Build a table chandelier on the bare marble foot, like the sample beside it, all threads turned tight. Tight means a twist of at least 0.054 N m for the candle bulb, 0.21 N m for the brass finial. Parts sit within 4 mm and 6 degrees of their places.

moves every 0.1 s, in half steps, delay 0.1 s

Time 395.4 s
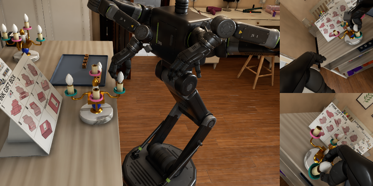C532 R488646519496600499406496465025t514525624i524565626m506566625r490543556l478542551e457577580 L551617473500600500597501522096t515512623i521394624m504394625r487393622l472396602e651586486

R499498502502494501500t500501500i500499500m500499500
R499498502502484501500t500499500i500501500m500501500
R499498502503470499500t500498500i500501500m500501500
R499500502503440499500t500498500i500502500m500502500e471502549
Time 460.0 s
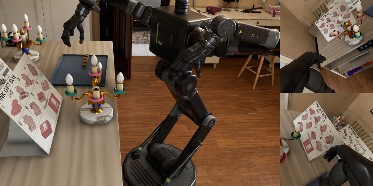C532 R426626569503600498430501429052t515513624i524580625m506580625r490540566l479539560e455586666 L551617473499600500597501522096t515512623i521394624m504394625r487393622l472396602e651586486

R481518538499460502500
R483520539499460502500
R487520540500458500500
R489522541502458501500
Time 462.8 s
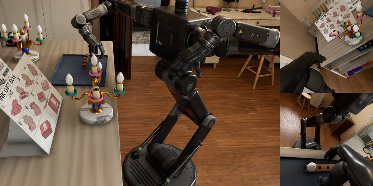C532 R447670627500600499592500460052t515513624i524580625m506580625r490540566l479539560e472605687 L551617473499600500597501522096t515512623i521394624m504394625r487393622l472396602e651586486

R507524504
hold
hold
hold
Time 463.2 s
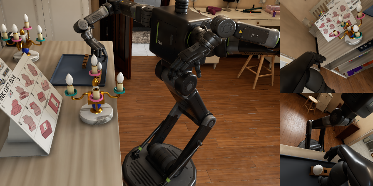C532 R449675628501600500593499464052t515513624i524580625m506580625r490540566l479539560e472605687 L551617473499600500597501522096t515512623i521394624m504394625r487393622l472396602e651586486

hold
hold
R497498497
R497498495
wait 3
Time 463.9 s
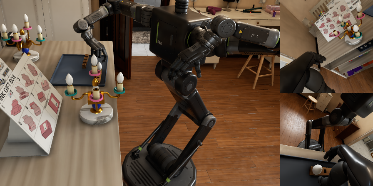C532 R448674627501600500593499464052t515513624i524580625m506580625r490540566l479539560e472605687 L551617473499600500597501522096t515512623i521394624m504394625r487393622l472396602e651586486

R501516503
R503534505501500503500
R503550505
R500550500
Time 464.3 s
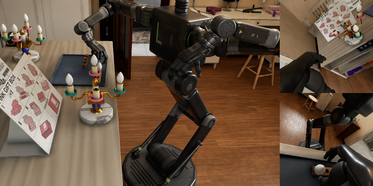C532 R449680628499600500593501464052t515513624i524580625m506580625r490540566l479539560e471606686 L551617473499600500597501522096t515512623i521394624m504394625r487393622l472396602e651586486

R498544499
R499530497
R499516497
hold
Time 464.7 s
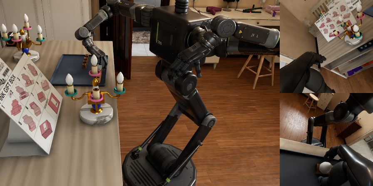C532 R449687628499600500593501464052t515513624i524580625m506580625r490540566l479539560e470607685 L551617473499600500597501522096t515512623i521394624m504394625r487393622l472396602e651586486

hold
hold
Rt500506500i500494500m500495500
Rt500511500i500489500m500489500
Rt500512500i500488500m500488500
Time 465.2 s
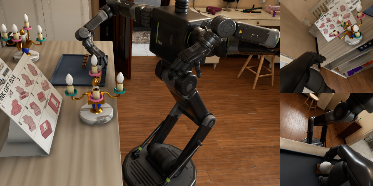C532 R449687628499600500593501464042t515518624i524575625m506575625r490540566l479539560e470607685 L551617473499600500597501522096t515512623i521394624m504394625r487393622l472396602e651586486

Rt500511500i500488500m500488500
Rt500508500i500495500m500495500
Rt500499500i500499500m500499500
R498500499t501504498i499499499m500498498r500500499l500500499
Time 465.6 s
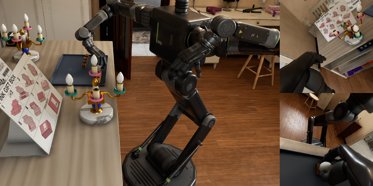C532 R449687628499600500593501464028t515525625i524567626m506567626r490540566l479539560e470607685 L551617473499600500597501522096t515512623i521394624m504394625r487393622l472396602e651586486

Rt501509497i499496499m500496498r500500497l500500498
Rt501513497i499495499m500495498l501500497
Rt501511498r500500497
R499492497t501511497i499493498m500493498r500500497l501501497
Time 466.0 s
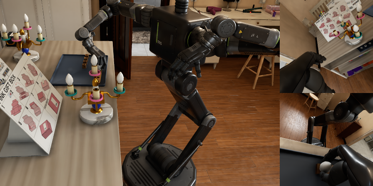C532 R449687628499600500593501464026t515526624i524567626m506567625r490540563l479539557e470607685 L551617473499600500597501522096t515512623i521394624m504394625r487393622l472396602e651586486

R499478497r500500497
R499460496r500500497l500500498
R499446491t500512497m500494498r500500497l500500498
R501430479500498500500
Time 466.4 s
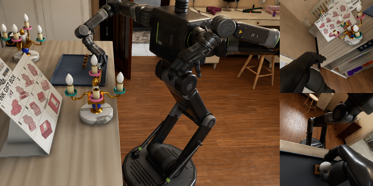C532 R449681628499600500593501464025t515526624i523566625m506566625r490540559l479539554e471606686 L551617473499600500597501522096t515512623i521394624m504394625r487393622l472396602e651586486

R502416463501496498500i500495499r500501498l500501498
R502410448503494499500
R503410434503494499500
R504416423500494500500r499501499l500501499
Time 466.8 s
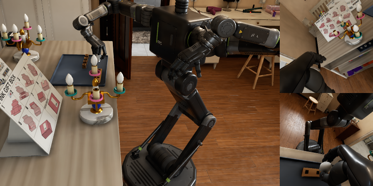C532 R450664619499600501594501467025t515526624i524566625m506566625r490541558l479540552e468604683 L551617473499600500597501522096t515512623i521394624m504394625r487393622l472396602e651586486

R506420418500492500500e454480455 Le503500503
R507424414501492498500
R508428412501492498500r500501499l500501499
R507432410501492498500
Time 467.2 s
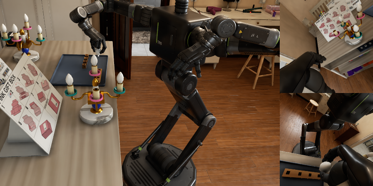C532 R451648602500600501596500472025t515526624i524566625m506566625r490541557l478541551e458600673 L551617473499600500597501522096t515512623i521394624m504394625r487393622l472396602e651586486

R506436407500492500500
R506438405500492500500
R507440403500492500500e459466415
R507442403500490500500e463462408
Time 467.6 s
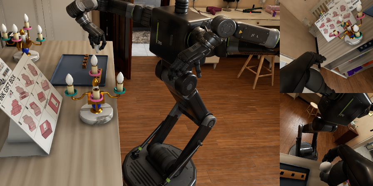C532 R453636584500600502598500478025t515526624i524566625m506566625r490542556l478542551e449595657 L551617473500600500597501522096t515512623i521394624m504394625r487393622l472396602e651586486

R507444401500490500500e469464403
R508448399500490500500e474468399
R508450399500492500500e481468393
R508452399500492500500e489468393
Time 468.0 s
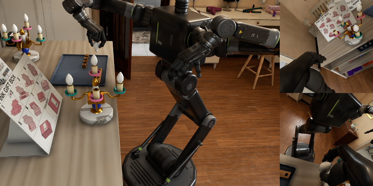C532 R455625564500600502599501485025t515526624i524565625m506566625r490542556l478542551e443588636 L551617473499600500597501522096t515512623i521394624m504394625r487393622l472396602e651586486

R508456399500490500500e497470389
R508460399500490500500e504474387
R507468401500490500500e511478390
R506480418500492500500
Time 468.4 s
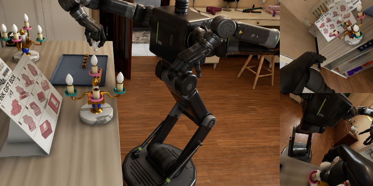C532 R457617543500600503600500491025t515526624i524565625m506566625r490542556l478542551e444582614 L551617473500600500597501522096t515512623i521394624m504394625r487393622l472396602e651586486

R505498441
R502506469500498500500
R499506489
hold
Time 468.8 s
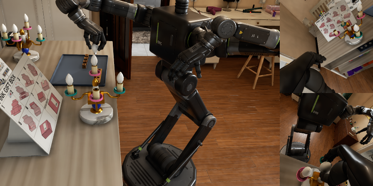C532 R458617535500600504600500494025t515526624i524565625m506566625r490542556l478542551e445582605 L551617473499600500597501523096t515512623i521394624m504394625r487393622l472396602e651586486

hold
hold
hold
hold
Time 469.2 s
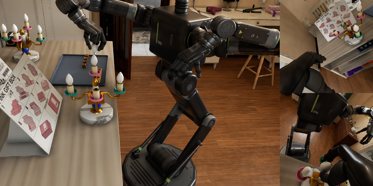C532 R458617535500600503600500494025t515526624i524565625m506566625r490542556l478542551e445583605 L551617473499600500597501522096t515512623i521394624m504394625r487393622l472396602e651586486

hold
R498500506
Rt502512498i499494498r500501499
hold
hold
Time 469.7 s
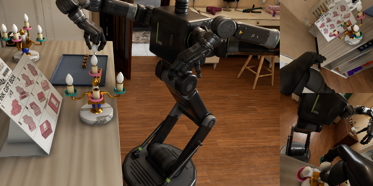C532 R458617535500600503600500493025t515526624i524565625m506566625r490542556l478542551e445583605 L551617473499600500597501523096t515512623i521394624m504394625r487393622l472396602e651586486

hold
B501503500
B505511500
B510523500
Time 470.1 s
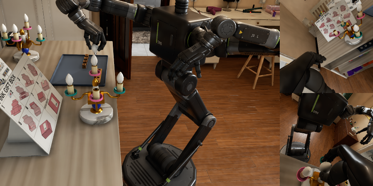C532 R458617535500600503600500494025t516526624i524565625m506566625r490543555l478542551e446583603 L551617473500600500597501522096t515512623i521394624m504394625r487393622l472396602e651586484

B516535499
B520545499
B523551499
B524553499
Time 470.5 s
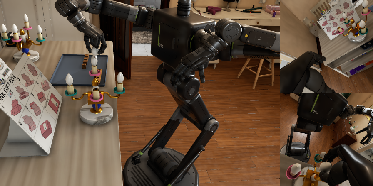C532 R460617518500600503600500493025t516526624i524565625m506566625r490543555l478542551e449583584 L554617456500600500597501522096t515512623i521394624m504394625r487393622l472396602e654586465

B524552499
Rt500512497 B522549499
B519542499
B515534499
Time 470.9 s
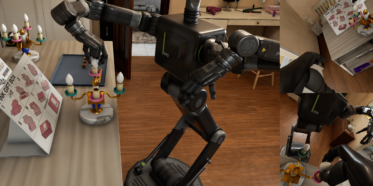C532 R463618493500600504600500493025t515526624i524565625m506566625r490543555l478542551e452583562 L557617431499600500598501522096t515512623i521394624m504394625r487393622l472396602e656586441

B510523500
B505511500
hold
hold
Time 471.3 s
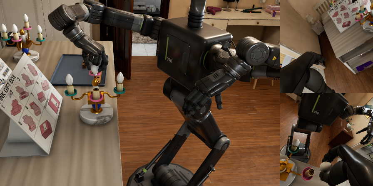C532 R465618484500600504600500493025t515526624i524565625m506566625r490543555l478542551e452583556 L558617421499600500598500522096t515512623i521394624m504394625r487393622l472396602e657586434

hold
hold
hold
hold
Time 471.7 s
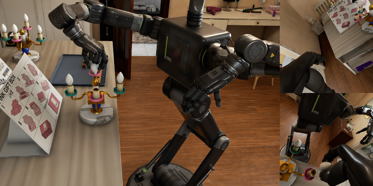C532 R464617486500600503600500493025t515526624i524565625m506566625r490543555l478542551e453583555 L558617423500600500598501522096t515512623i521394624m504394625r487393622l472396602e657586435

hold
hold
hold
hold
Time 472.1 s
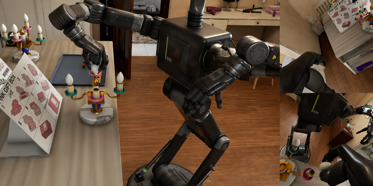C532 R465617485500600503600500493025t515526624i524565625m506566625r490543555l478542551e453583555 L558617423499600500598501522096t515512623i521394624m504394625r487393622l472396602e657586435

R499514502
R499530502
R497546503
R497552503
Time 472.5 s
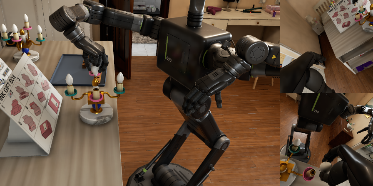C532 R465621485500600503600500493025t515526624i524565625m506566625r490543555l478542551e452585556 L558617422499600500598501522096t515512623i521394624m504394625r487393622l472396602e657586435

R497552503
R499546504499500502500e496516507
R499534504e498508508
R499524504
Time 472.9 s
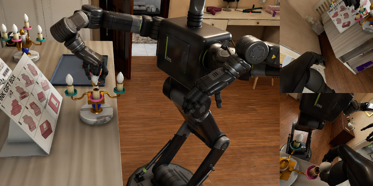C532 R464631486499600503600501493025t515526624i524565625m506566625r490543555l478542551e451589557 L558617423499600500598501522096t515512623i521394624m504394625r487393622l472396602e657586435

hold
hold
hold
R499500502
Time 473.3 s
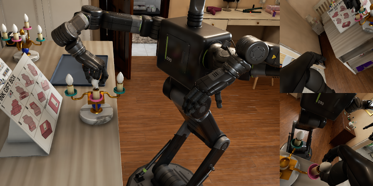C532 R464634486499600503600501493025t515526624i524565625m506566625r490543555l478542551e451590557 L558617423499600500598501522096t515512623i521394624m504394625r487393622l472396602e657586435

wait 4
R497500501
R497504501
R499506502503500499500
R499508502
R499508502500500500500
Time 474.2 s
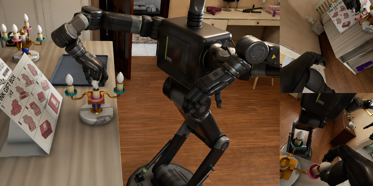C532 R464635486500600504600501493025t515526624i524565625m506566625r490543555l478542551e451591557 L558617423499600500598501522096t515512623i521394624m504394625r487393622l472396602e657586435

R497508501
R499506502
R499498502
hold
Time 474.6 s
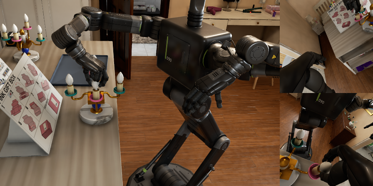C532 R464636486499600504600501493025t515526624i524565625m506566625r490543555l478542551e450591557 L558617423499600500598501522096t515512623i521394624m504394625r487393622l472396602e657586435

Ri499495499
hold
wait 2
R497500501499542502500
R497500501499584504500e492490577
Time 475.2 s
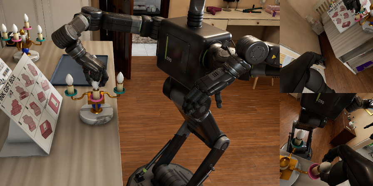C532 R464636486499600504599502484025t515526624i524565625m506566625r490543555l478542551e450591559 L558617422499600500598501522096t515512623i521394624m504394625r487393622l472396602e657586435

R496500505499608504500
R498500506499610504500e503472600
R499500504499608504500
R499500502499606504500e518446573
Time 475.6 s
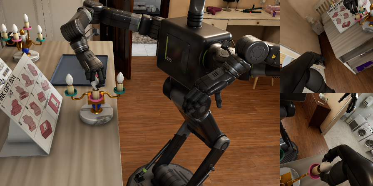C532 R464636486499600504562504422025t514526624i524565625m506567625r490543555l478542551e450586578 L558617423499600500598501522096t515512623i521394624m504394625r487393622l472396602e657586435

R499500502497598503500e526430550
R499500502497590503500
R499502502499584502500
R499502502499582502500
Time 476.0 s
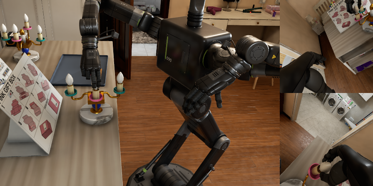C532 R464636486499600504504504400025t514526624i524565625m506567625r490543555l478542551e455573585 L558617423499600500598501522096t515512623i521394624m504394625r487393622l472396602e657586435

R499502502501580503500
R499502504501582503500e509472471
R497502503501592503500e495500456
R496502501499602504500
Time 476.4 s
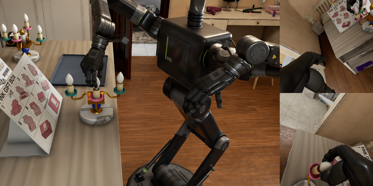C532 R465636486500600504449503414025t515526624i524565625m506567625r490543555l478542551e458566580 L558617423499600500598501522096t515512623i521394624m504394625r487393622l472396602e657586435

R496502501499608504500
R497502501501610504500
R499502502501612504500e532466388
R499502502501612504500
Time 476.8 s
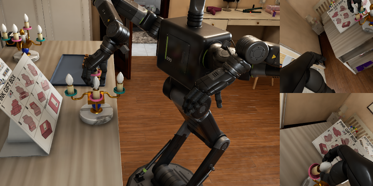C532 R465636486500600503404501471025t515526624i524565625m506567625r490543555l478542551e461560561 L558617423499600500598501522096t515512623i521394624m504394625r487393622l472396602e657586435

R497502501501612504500
R497502503501612503500e531500403
R497502503501612503500e535500412
R497502503501612504500e534504423
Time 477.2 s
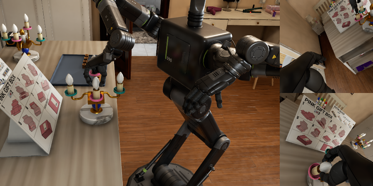C532 R464636486500600504411498546025t515526624i524565625m506567625r490543555l478542551e468559543 L558617423499600500598501522096t515512623i521394624m504394625r487393622l472396602e657585435

R499502502501610504500
R499502502499598504500
R497502501499560502500
hold
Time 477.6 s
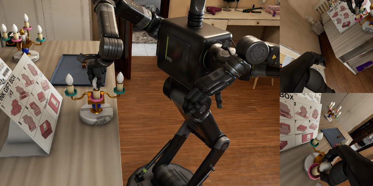C532 R465636486499600504455496589025t515526624i524565625m506567625r490543555l478542551e471562534 L558617423499600500598501522096t515512623i521394624m504394625r487393622l472396602e657585435

hold
hold
Rt502511497i499495499
R497500503500494500500t501505499i499498499m500498499
R497500503501484498500t500499500i500501500m500501500
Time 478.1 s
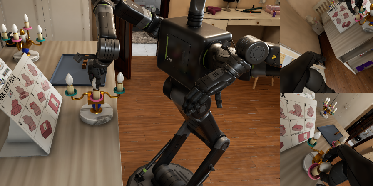C532 R465636486499600504456496590025t515526624i524565625m506566625r490543555l478542551e470562533 L558617423499600500598501522096t515512623i521394624m504394625r487393622l472396602e657585435

R497500503501468498500
R497500501499436497500t499499500i500502500m500502500e501480523
R499500502499404496500t499499500i500503500m500503500
R499498502499388496500t499498500i500503500m500503500
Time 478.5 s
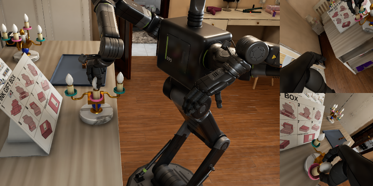C532 R464636486499600504430497572030t515523624i524567625m506568625r490543555l478542551e470559539 L558617423499600500598501522096t515512623i521394624m504394625r487393622l472396602e657586435

R499498504501382496500e477484577
R497498501499382496500t500499500i500502500r500500501l500500501
R499500502501382496500i500502500m500501500r500499504l500498504e468502599
R497498501499382496500r500497505l500499503
